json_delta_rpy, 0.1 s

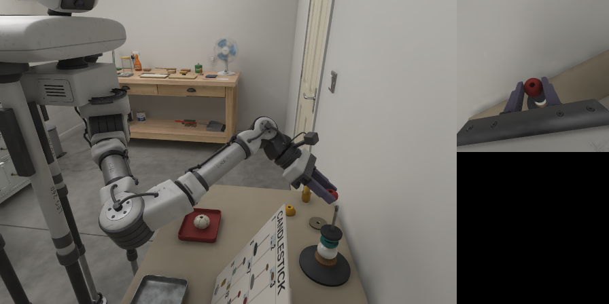R 866 -115 238, 78 -22 -58, -27 -96 0, 36. Base. Camera 695 -685 617, -13 89 -44, 99 14 0

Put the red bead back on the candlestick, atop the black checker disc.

{"arm": {"position": {"x": 5.8, "y": -1.9, "z": -1.8}, "grip": 0.23}}
